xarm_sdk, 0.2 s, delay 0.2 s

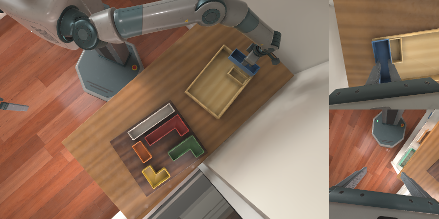R 442 -13 295, 0 0 -100, 0 100 0, 128. L -212 891 93, 0 0 -100, 96 -28 0, 27. Base. Camera 282 621 1128, -8 -2 -100, -40 92 1
right.set_servo_cartesian([442.0, -12.8, 294.9, -179.9, -0.2, 180.0])
right.set_gripper_position(850)
left.set_servo_cartesian([-211.8, 891.1, 93.1, -180.0, -0.1, 73.7])
left.set_gripper_position(180)
base.move(0.0, 0.0, 0.0)

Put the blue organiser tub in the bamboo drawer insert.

right.set_servo_cartesian([441.7, -12.9, 295.0, -179.9, -0.1, 180.0])
left.set_servo_cartesian([-212.0, 892.0, 74.4, -180.0, -0.5, 73.7])
left.set_gripper_position(199)
